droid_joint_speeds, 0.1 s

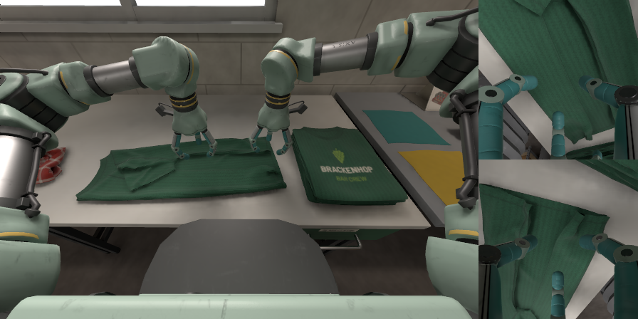R joints 117 24 -113 101 -94 90 52, 479 -95 935, -1 -1 -100, -99 16 0, 62, tips 0 -39 146, 34 19 146, -34 19 146. L joints 99 33 -85 110 141 -120 -55, 451 128 944, 0 0 -100, 99 12 0, 61, tips 0 38 147, 33 -20 147, -33 -19 147. Torso joints 264. Base. Head 0 49. Camera 104 1 1297, 66 0 -75, 0 -100 0

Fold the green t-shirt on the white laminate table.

[0.02, 0.08, 0.01, 0.19, -0.03, -0.03, 0.13, 0.78, 0.000, 0.014, -0.001, 0.000, 0.000, 0.000, 0.000, 0.000, 0.000, 0.04, -0.30, -0.12, -0.50, -0.09, 0.10, 0.30, 0.64, 0.000, -0.021, -0.007, -0.021, 0.012, -0.007, 0.026, 0.016, -0.007, 0.000, 0.000, 0.000, 0.00, 0.00, 0.00]
